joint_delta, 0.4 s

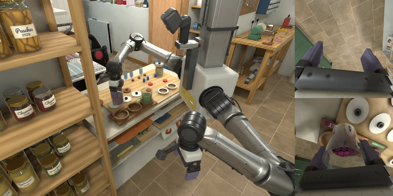R joints 117 38 -115 107 -72 77 -95, 500 -174 164, 0 0 -100, -39 -92 0, 79. L joints 137 95 -111 130 -75 112 -142, 299 449 223, 0 0 -100, 0 -100 0, 94. Torso joints 396. Base. Camera 512 794 756, -18 -81 -56, -98 21 0

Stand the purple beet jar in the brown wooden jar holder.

R476403514496498466589487 L499501499501499498500500 T501 B500500500
